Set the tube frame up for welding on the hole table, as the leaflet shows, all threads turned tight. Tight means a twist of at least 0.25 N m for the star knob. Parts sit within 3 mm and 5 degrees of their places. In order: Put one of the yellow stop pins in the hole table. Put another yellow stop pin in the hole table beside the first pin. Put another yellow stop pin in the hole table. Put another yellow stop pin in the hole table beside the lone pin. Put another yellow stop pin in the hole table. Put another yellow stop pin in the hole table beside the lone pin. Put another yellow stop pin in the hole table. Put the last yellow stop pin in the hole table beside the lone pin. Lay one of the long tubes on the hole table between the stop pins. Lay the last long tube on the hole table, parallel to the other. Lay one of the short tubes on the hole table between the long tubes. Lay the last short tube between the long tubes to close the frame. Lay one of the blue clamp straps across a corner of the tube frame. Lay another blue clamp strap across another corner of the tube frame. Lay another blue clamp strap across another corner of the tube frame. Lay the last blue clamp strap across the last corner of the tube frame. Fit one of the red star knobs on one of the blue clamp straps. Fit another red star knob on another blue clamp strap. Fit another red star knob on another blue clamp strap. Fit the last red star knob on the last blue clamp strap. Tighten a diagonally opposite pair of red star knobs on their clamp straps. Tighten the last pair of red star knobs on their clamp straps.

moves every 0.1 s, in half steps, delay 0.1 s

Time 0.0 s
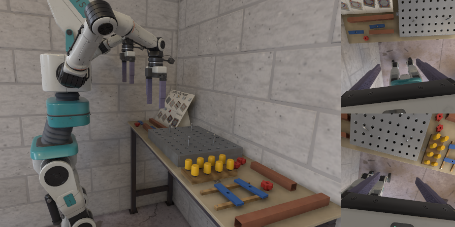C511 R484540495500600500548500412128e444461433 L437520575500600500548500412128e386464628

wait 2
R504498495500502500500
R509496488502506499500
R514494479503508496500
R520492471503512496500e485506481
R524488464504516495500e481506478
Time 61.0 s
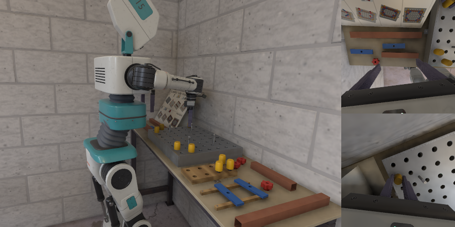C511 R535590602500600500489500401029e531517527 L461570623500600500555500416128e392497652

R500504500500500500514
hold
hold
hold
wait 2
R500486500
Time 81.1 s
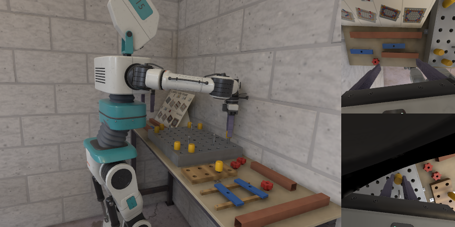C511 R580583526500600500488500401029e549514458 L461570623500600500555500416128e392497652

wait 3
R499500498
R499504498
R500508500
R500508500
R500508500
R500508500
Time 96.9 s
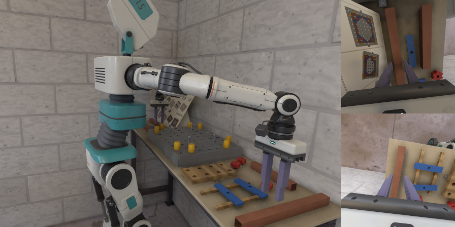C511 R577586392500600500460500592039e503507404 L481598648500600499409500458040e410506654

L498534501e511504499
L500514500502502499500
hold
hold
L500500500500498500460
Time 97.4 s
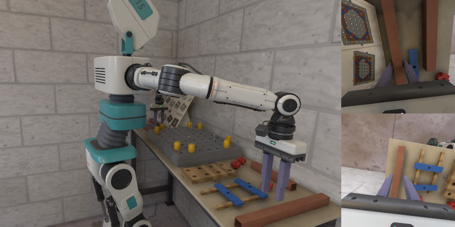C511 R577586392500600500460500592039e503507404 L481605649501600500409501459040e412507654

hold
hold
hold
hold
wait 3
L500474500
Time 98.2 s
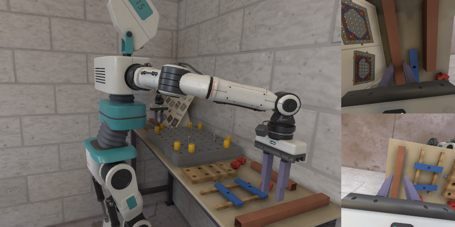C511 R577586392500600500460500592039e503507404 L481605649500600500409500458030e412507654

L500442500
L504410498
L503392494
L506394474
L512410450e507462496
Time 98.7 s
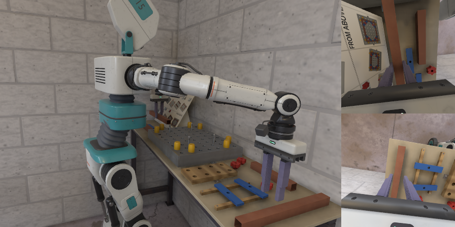C511 R577586393500600500460500592039e503507404 L481585648501600500409501458030e407502654

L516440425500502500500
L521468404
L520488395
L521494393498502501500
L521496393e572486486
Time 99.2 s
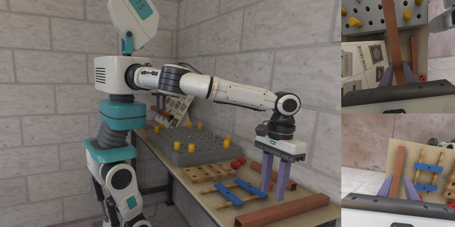C511 R577586392500600500460500592039e503507404 L485575624500600501409501459030e415496653

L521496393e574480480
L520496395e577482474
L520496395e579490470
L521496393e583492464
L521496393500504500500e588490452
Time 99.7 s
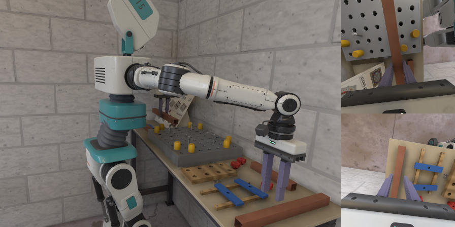C511 R577586392500600500460500592039e503507404 L491575594500600501409500459030e437492647

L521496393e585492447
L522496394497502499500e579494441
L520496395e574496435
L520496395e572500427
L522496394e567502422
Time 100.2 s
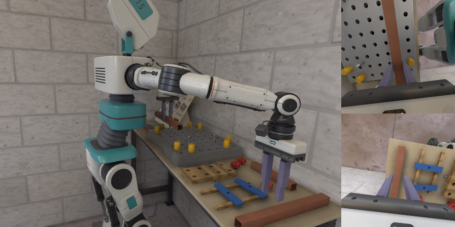C511 R577586393500600500460500592039e503507404 L497575565500600501408500460030e461490631

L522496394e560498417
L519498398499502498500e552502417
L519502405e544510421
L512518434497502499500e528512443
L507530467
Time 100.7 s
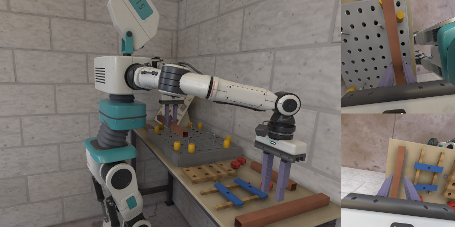C511 R577587392500600500460500592039e503507404 L503576537500600501408500461030e477491607

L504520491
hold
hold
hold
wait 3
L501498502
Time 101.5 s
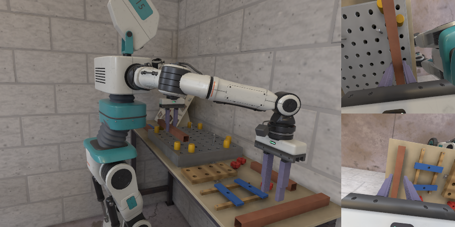C511 R577586392500600500460500592039e503507404 L503580535500600500408500462030e479494603

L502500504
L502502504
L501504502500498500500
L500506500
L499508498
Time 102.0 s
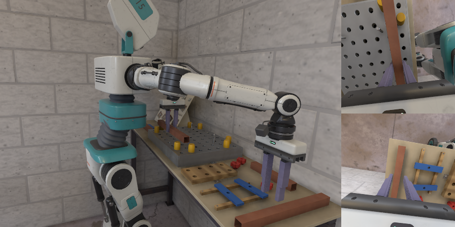C511 R577586392500600500460500592039e503507404 L504582535500600500408500461030e479495604

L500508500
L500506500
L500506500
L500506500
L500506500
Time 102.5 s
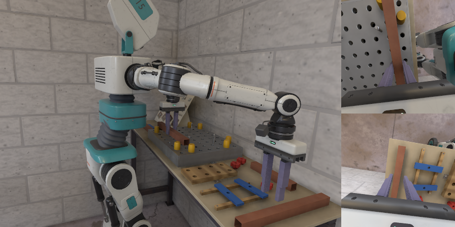C511 R577586392500600500460500592039e503507404 L504585535500600500408500461030e480496603

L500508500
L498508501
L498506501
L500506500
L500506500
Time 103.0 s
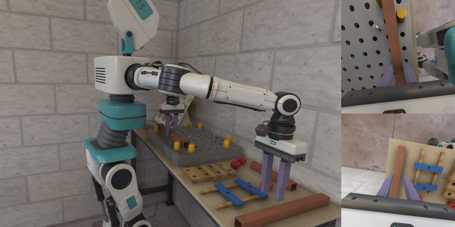C511 R577586392500600500460500592039e503507404 L504588535500600500408500461030e480498603

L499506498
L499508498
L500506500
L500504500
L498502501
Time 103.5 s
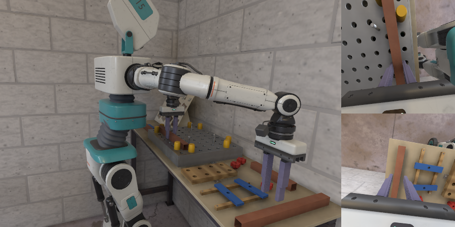C511 R577586392500600500460500592039e503507404 L504591535500600500408500461030e481500603

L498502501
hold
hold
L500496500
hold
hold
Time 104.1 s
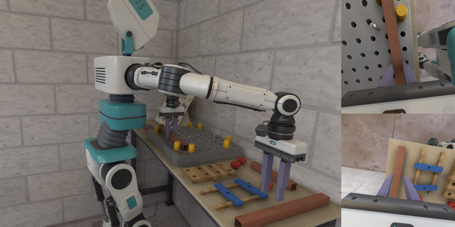C511 R577586392500600500460500592039e503507404 L504591535500600500408500461030e481500603

hold
L500500500500500500510
hold
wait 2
R508504502 L500490500
R526516511 L498468501
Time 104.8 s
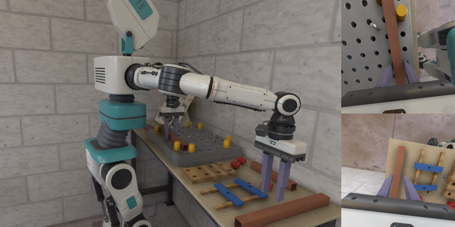C511 R577586392500600500460500592039e503507404 L504591535500600500408500461040e481500603

R545530516 L495446507
R560538522500502500500 L490430524
R558544523 L478434546
R544546517 L463464575e458470569
R525546509 L455492593e447482582
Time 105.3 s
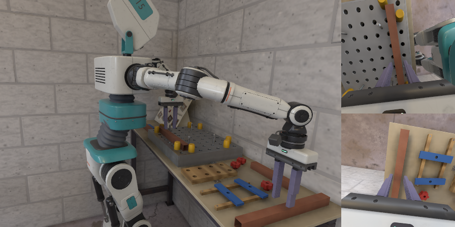C511 R588594397499600500461499592039e518509412 L502578539500600500408500461040e476493610

R511544503 L454502598501500502500
R502536499499500498461 L453502601
R501518497 L453500601
L454500598
R500498500 L454502598e406498565
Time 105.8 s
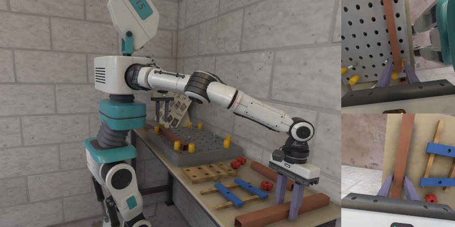C511 R592605398500600500461500592029e524512417 L488576568500600499408500461040e457490634

L454502598
L454500598
L453500601501498502500
L453500601
L454502598e383512519
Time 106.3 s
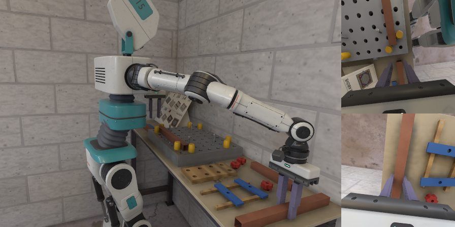C511 R592605398500600500461500592030e524512417 L475576595500600499408500460040e426493651

L454508598503500501500
L459522591
L466550576
L475566555
L488564527
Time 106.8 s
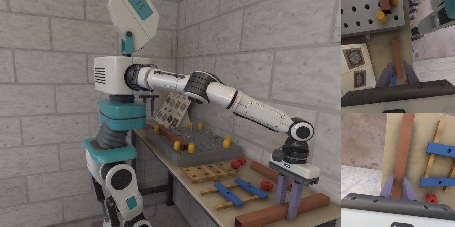C511 R592605398500600500461500592030e524512417 L463582620500600499408500460040e397500653

L496548509
L499522503
L500504500
hold
hold
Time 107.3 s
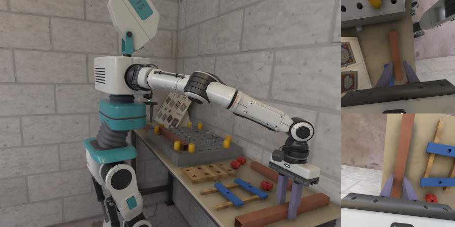C511 R592605398500600500461500592030e524512417 L462592624500600500408500460040e396504653

hold
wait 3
R500470500
R501440502
R501412502
R499394507502498499500
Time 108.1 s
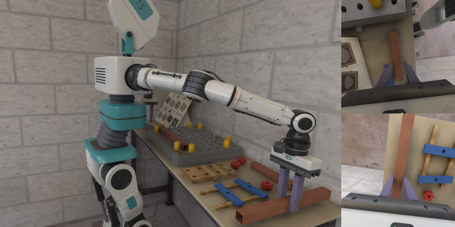C511 R592597398500600500461500592030e522511415 L462592624500600500408500460040e396504653

R496396525502494499500
R490412549502488499500
R484440575502480499500
R479468596500474500500
R477486604500470500500
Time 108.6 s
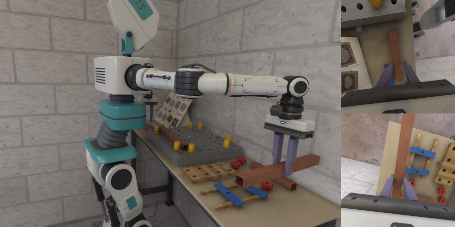C511 R590576408501600500452500588030e515508410 L462592624500600500408500460040e396504653

R479494607503470501500
R479498607503470501500
R477498608501470502500
R476496607501470502500
R477496608503470501500
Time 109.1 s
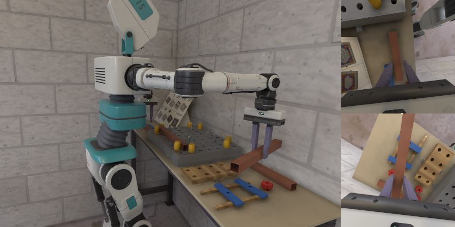C511 R584574440500600499427501569030e514508409 L462592624500600500408500460040e396504653

R478496606503472501500
R478496606502472499500
R478496606500470500500
R478496606501470502500e543494536 Le499500498
R478496606503470501500e545492541
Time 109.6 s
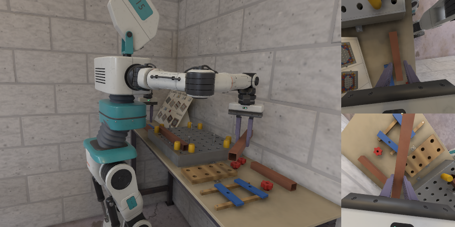C511 R578575467501600500412501548030e523509416 L462592624500600500408500460040e396504653

R477496604502470499500e546494546 Le499498498
R477496604500472500500e548498554
R480494605500472500500e549498560
R477496604500470500500e547500565
R477496604502470499500e543496570
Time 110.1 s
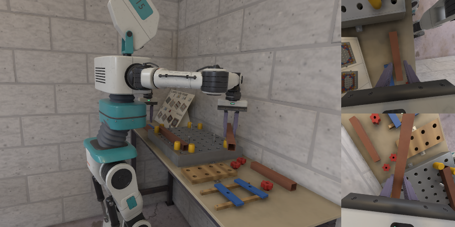C511 R571575499500600500402500518030e537507430 L462592624500600500408500460040e396504653

R478494606503470501500
R480494605503472501500
R479496603502472499500
R477496604502470499500
R477494604502470499500
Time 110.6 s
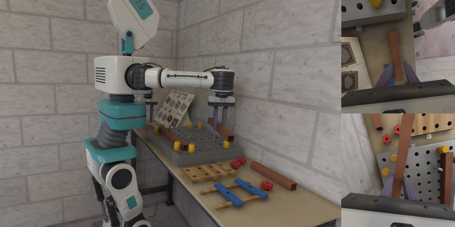C511 R565575529500600500401500489030e548507453 L462592624500600500408500460040e396504653

R479496603502472499500e514496593
R480498600502472499500e508494594
R480502593502474499500e503500592
R485516565502482499500e499508564
R493528533502492499500e498516529
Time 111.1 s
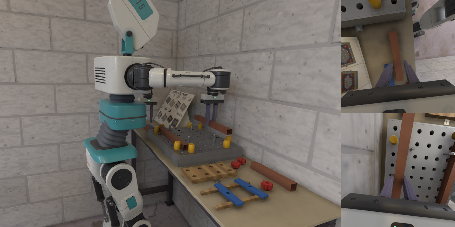C511 R559576556499600500407500463030e551507479 L462592624500600500408500460040e396504653

R499522510e499510507
hold
R500494500500500500500
hold
hold
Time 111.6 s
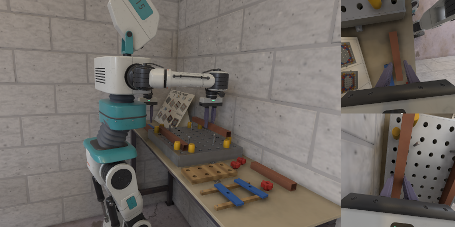C511 R559580558500600500408500461030e551509483 L462592624500600500408500460040e396504653

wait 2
R499496498
R498498496500498500500
R498502496
R499504498
R499506498
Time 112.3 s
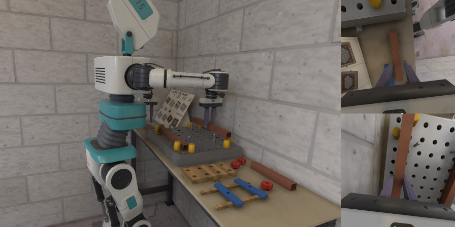C511 R559581558500600500408500461030e551509483 L462592624500600500408500460040e396504653

R499506498
R500506500
R500506500
R498506501
R498506501
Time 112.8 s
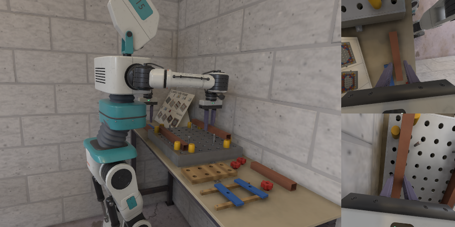C511 R559584558500600500408500461030e551511483 L462592624500600500408500460040e396504653

R500504500
R500504500
R500506500
R500506500
R500506500
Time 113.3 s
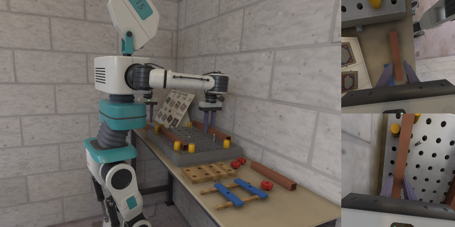C511 R559586558500600500408500461030e551512483 L462592624500600500408500460040e396504653

R500506500
R500506500
R500504500
R498504501
R498506501
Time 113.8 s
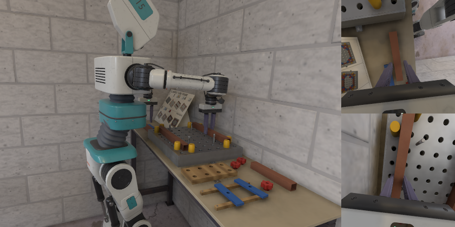C511 R559589558500600500408500461030e551513483 L462592624500600500408500460040e396504653

R500506500
R503504501
R501502502
R500502500
hold
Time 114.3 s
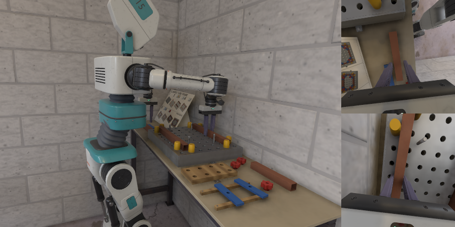C511 R559592558500600500408500461030e551515484 L462592624500600500408500460040e396504653

hold
R500496500500500500500
hold
hold
hold
R500500500500500500510
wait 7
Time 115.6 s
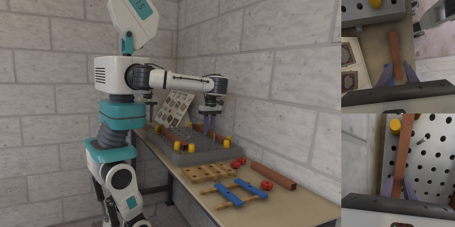C511 R559592558500600500408500461033e551515484 L462592624500600500408500460040e396504653

R500492500 L500508500
R500468500 L502524499
R502444495 L504538500500502500500
R507428476 L504544500
R514434451 L502542499
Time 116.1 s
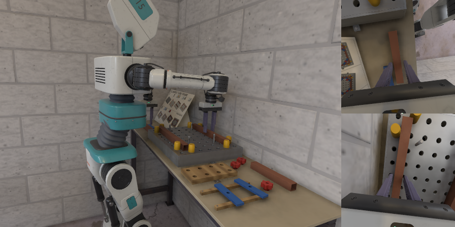C511 R559585557500600500408500461040e551511483 L462597624500600500408500461040e398506654

R522464424501498502500 L500536500
R530490404 L500528500500500500460
R530500397 L500514500
R530502397
R533502398
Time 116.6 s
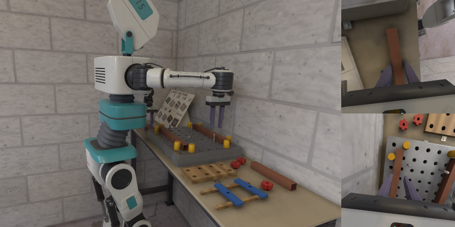C511 R566576536500600501408500460040e550508462 L462605624499600500408499461040e400509654

R538500399499500498500
R542500402
R545500403501500497500
R550500404e468496438
R554500407500500496500e471494447
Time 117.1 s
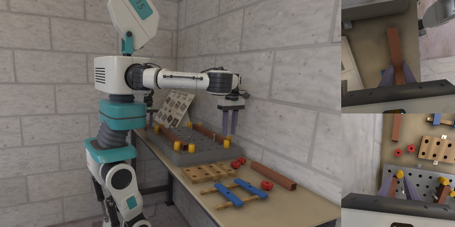C511 R575576510501600501408501460040e542509439 L462605624500600500408500461030e400509654

R558500411501500493500e472498456
R561500412501500493500e474500464
R564500413503500494500
R565500414503502494500
R566504416502502492500
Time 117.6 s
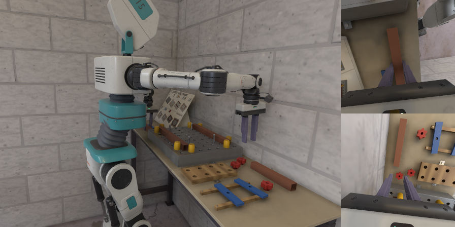C511 R593576482506600504409507460040e535508428 L462605624500600500408500461030e400508654

R563518424502500492500
R553544434501500493500
R540562453499500494500
R522562477
R506546494
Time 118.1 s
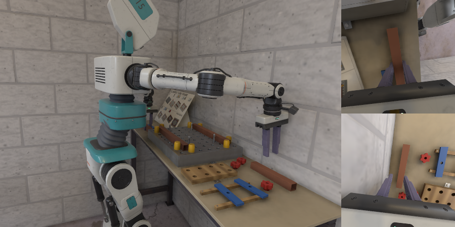C511 R609584463512599506409513461040e533510426 L462605624500600500408500461030e400508654

R498522501 L500500500
hold
hold
hold
hold
hold
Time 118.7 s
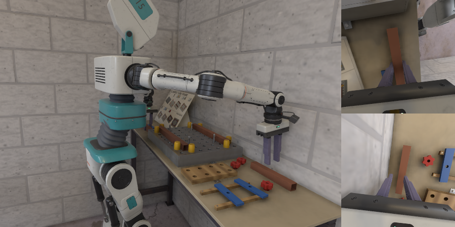C511 R609590462513599506409514461040e534512426 L462605624500600500408500461030e400508654

R500502500
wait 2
R501500502
hold
L500498500
L500476500
L500448500
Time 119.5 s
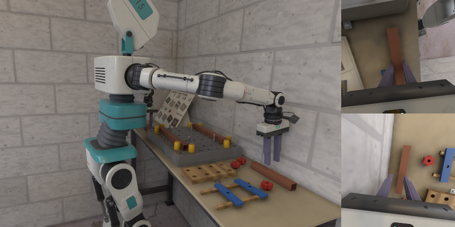C511 R609591462513599506409514461040e534512427 L462605624499600500408499461030e400508654

L503418496500498500500
L510400492500492500500e487468498
L529406477500474500500e525462500
L549426460500456500500e564462501
L563456449500444500500e587466500
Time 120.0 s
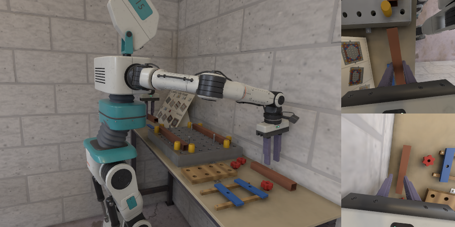C511 R609591462513599506409514461040e534512427 L467582620500600500415500448030e399502654

L569482446500440500500
L569494444500438500500
L571496443499436498500
L569498444499436498500
L569498444499438498500
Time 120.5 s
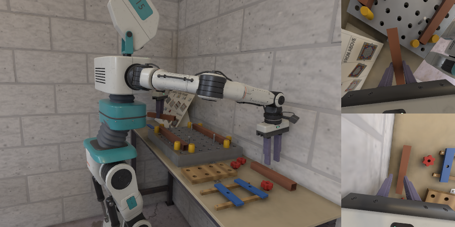C511 R609591462513599506409514461040e534512427 L484578607499600501453500412030e426495651

L569498444499438498500e583488464
L569498444499436498500
L568496445501438497500
L564498447501440497500
L552504458499452498500
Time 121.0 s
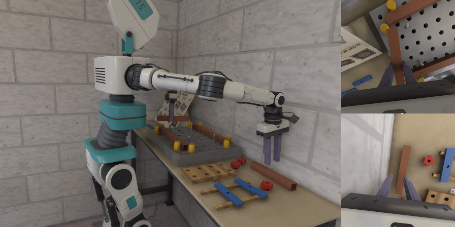C511 R609591462513599506409514461040e534512427 L505578589499600501518501402030e450494640

L536512471499468498500
L519508485499482498500
L505502497
hold
hold
